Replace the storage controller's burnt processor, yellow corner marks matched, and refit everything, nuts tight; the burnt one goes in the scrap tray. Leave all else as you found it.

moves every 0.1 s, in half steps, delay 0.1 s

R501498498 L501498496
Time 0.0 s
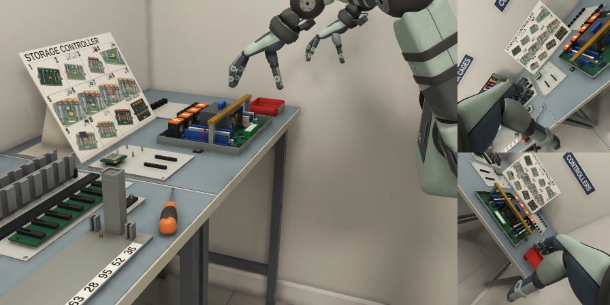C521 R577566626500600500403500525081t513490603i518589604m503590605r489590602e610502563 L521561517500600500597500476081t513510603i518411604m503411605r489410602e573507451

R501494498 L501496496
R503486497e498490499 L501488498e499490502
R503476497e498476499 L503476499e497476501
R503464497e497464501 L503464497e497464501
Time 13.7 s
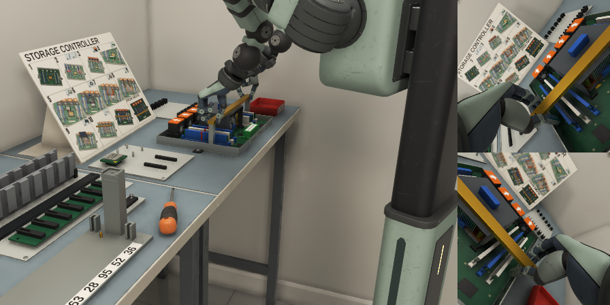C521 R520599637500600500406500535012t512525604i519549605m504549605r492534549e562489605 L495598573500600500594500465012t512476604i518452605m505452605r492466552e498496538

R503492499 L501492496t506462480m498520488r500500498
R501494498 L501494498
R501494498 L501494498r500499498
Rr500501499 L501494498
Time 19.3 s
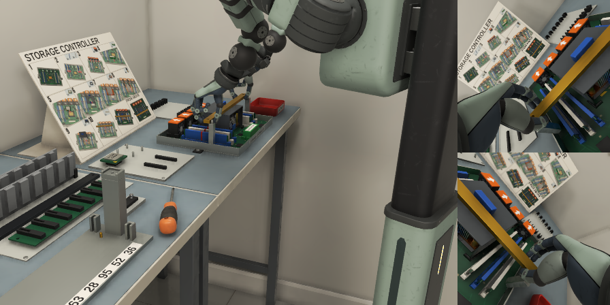C521 R516599637500600500406500534022t512522604i520555606m505557605r492534555e561490605 L493599576500600500594500466024t513479604i520443605m506442605r492466556e498498538

Rt500502500i500493500m500494500 Lt500501500i500504500m500504500
Rt500499500i500498499m500494500 Li500504500m500504500
Rm500494500 Li500504500m500504500
Rt501506499i499495499m500498499 Li500504500m500504500
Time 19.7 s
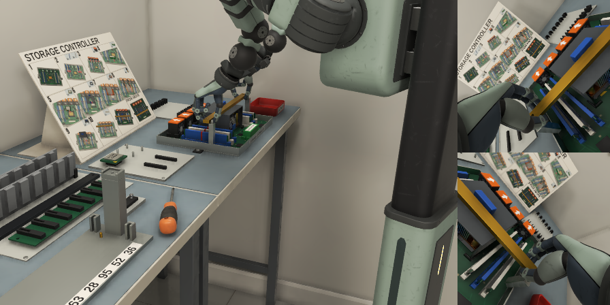C521 R516599637500600500406500534016t512522605i520550606m505550606r492534555e561490605 L493599576500600500594500466018t513478605i520447605m506447605r492466556e498498538

Rt502523493i498488496m499492495r500500499 Li500505500m500505500
Rt504536484i496481493m499486491r500500497 Li500505500m500505500
Rt506541478i495478489m499482489 Lm500503500
Lt501486497i499504498m499504498r500500499
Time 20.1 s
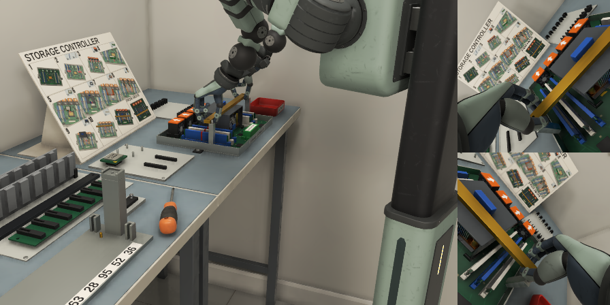C521 R515599637500600500406500534012t513523605i522548606m506549605r492534554e561490605 L493599576500600500594500466016t513480605i520451606m506451606r492466556e498498538

Rt506541477i490478489m497482490r500500498 Lt503471489i497511494m499511493r500500497
Ri492477489r500500498 Lt505459480i496518491m498517489
R501494498i493477488r500500498 L503494499t505461480i496519491
R501482498 L503482499t505461480i497519491m498518489r500500498
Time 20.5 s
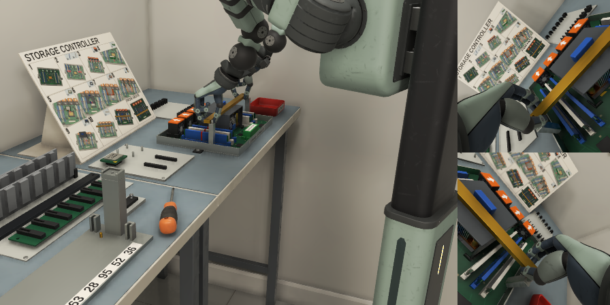C521 R516599636500600500406500534011t513525604i520548606m505549605r492534551e561490605 L493599576500600500594500466012t513477604i519452605m506452605r492466553e498498538

R501472496i495476488m498481489r500500498 L501472496i497520490r500500498
R503468497 L501468496r500500498
R503470497t505524485i495483491m499488493r500501498 L503470497t504477486i497516492m499509496r500500498
Rt500489505i501503502m500506504r500501500 L503482499i496516492m500506499r500500498
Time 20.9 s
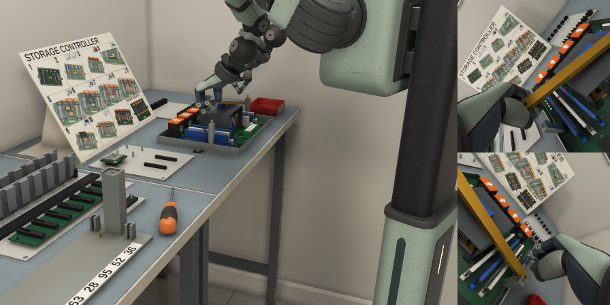C521 R516594636500600500406500534000t513540599i519541604m505541601r492534549e563486604 L493594576500600500594500466000t513458598i519458603m504466597r492466551e498493536

R501494498t500493505i501501502m501503504r500500507 L500494500t503483490i496514494m500504500r500500498
Rt500496504m501501503 Lt503488494i497512495m500501501r500499498
Rt500501502 Lt503488494i497512495r500499498
Rt500504500i499498499m500499500 Lt504483490i496514493m500503499
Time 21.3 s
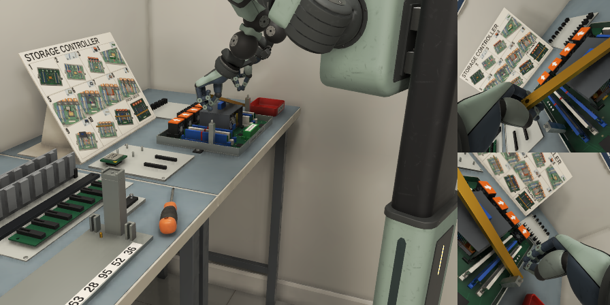C521 R516592636500600500406500534000t513534604i520543606m505544605r492534554e563485603 L493592576500600500594500466000t513458599i520459604m504468598r492466549e498492535

Rt500501500i500501500m500503500 L503500497t504478486i495517491m499505497r500499499
Rt500492500i501509501m500510500 Lt505477484i495518490m499506496
Rt500484500i501517500m500516500 Lt505476484i494518491m499507496r500499499
Rt500483500i501518501m500516500 Lt505480487i495515493m499505498
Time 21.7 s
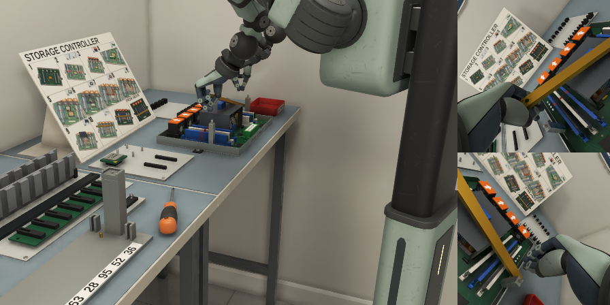C521 R516592636500600500406500534000t513534605i520544606m506546605r492534556e563485603 L493592576500600500594500466000t512457599i519461604m504469598r492465547e498492535

Ri499512499 Lt505479486i495515492m499505497r500499499
Ri499506499 Lt505477484i495515491m499506496
Lt504481489i495513493m500504498
Lt504483491i496511494m500502499
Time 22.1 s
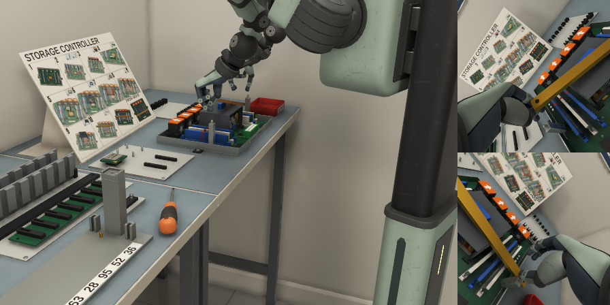C521 R516592636500600500406500534030t512518605i520561606m506561605r492534556e563485603 L493592576500600500594500466000t512457599i519463604m504469598r492463546e498492535

Lt505480488i496513493m500504498
Lt505478485i495514492m499506496
Lt506477483i495515491m499507495
R501498503500498500500 L506498500500496500500t505479485i496514492m499505496r500500501
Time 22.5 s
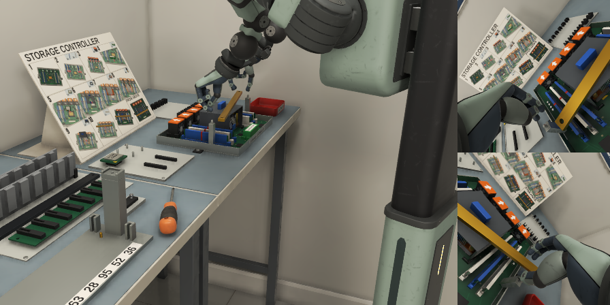C521 R516592636500600500406500534032t512517605i520562605m506562605r492534556e563485603 L493592576500600500594500466000t512456600i519462604m504469599r492463546e498492535

R500498511500494500500 L521498508500488500500t503493495i499501498m501493501r500502503
R498500523500488500500 L536498513500482500500t501517503i503486502m501477505r500502506
R496500539501482503500 L539498517500480500500t500528505i504479503m501472506r500502508e548500542
R497500544501480503500 L533498514500482500500t499529505e549494535
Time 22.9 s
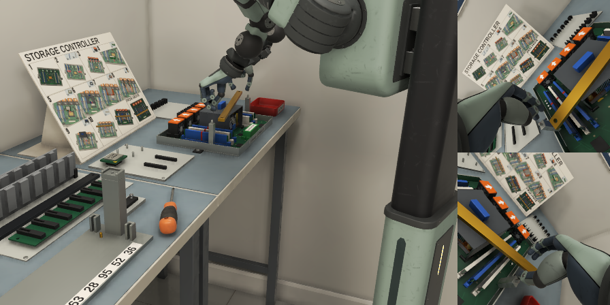C521 R515592639500600500404500530032t512517605i520562605m506562605r492534556e564486606 L497592577500600500597500474000t513455598i519459604m504466597r492465549e502493539

R497498535500484500500 L519498507i501485501m500478506
R499498521500490500500 L504498500500496500500i499493500
R498496506 Lm500496501
R499498497 Li499499499
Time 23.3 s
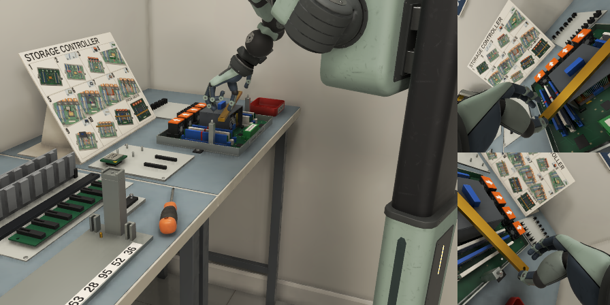C521 R514592647499600500402499518032t512517605i520562605m506562605r492534556e566490612 L501592580500600500598500482031t512483603i522439606m505438605r492466555e509492544

Lt501500501i499500499
Lt501499501m500501500
R503504499 L503504499
R501514498501498498500 L503516499i499500500
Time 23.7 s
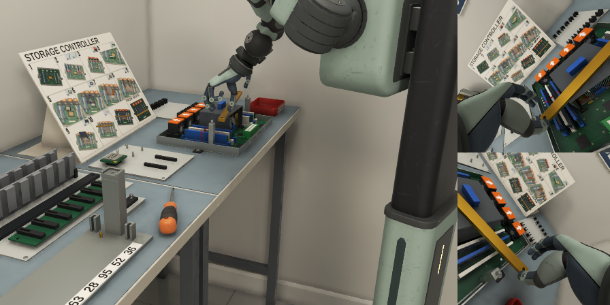C521 R514592647499600500402499518032t512517605i520562605m506562605r492534556e567490613 L501592579500600500598500483033t512484604i521438606m505437605r492466555e509492544

R499524497 L503526497
R500528496501498498500 L503528497499500502500
R500524496 L503524499
R501512498 L503512497
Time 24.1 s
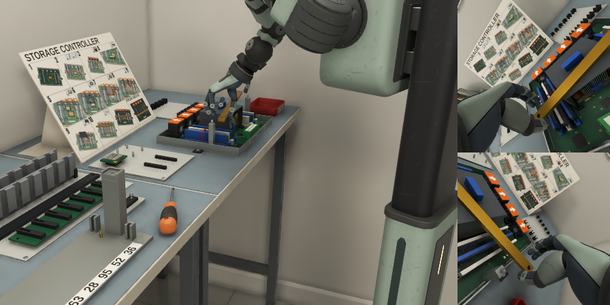C521 R514597647500600500401500517032t512517605i520562605m506562605r492534556e565494614 L501597580500600500598500482032t513483604i520438605m505438605r492466555e510495547

L503502497
hold
hold
hold
